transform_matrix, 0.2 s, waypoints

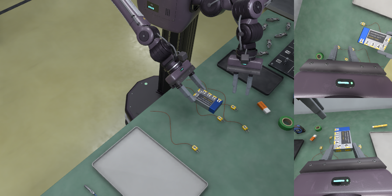R 453 356 168, 10 85 -51, 99 -12 0, 60. L 399 496 219, 35 23 -91, 16 -97 -19, 33. Camera 1217 590 1059, -55 -33 -77, -53 85 2
right matrix: 0.060 0.993 0.103 0.453 0.510 -0.119 0.852 0.356 0.858 0.002 -0.513 0.168; gripper: 0.060
left matrix: 0.925 0.155 0.346 0.399 0.076 -0.970 0.233 0.496 0.372 -0.190 -0.909 0.219; gripper: 0.033

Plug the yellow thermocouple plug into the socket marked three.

right matrix: 0.063 0.992 0.105 0.453 0.499 -0.123 0.858 0.357 0.864 -0.002 -0.503 0.168; gripper: 0.039
left matrix: 0.854 0.397 0.337 0.389 0.303 -0.905 0.298 0.506 0.424 -0.153 -0.893 0.189
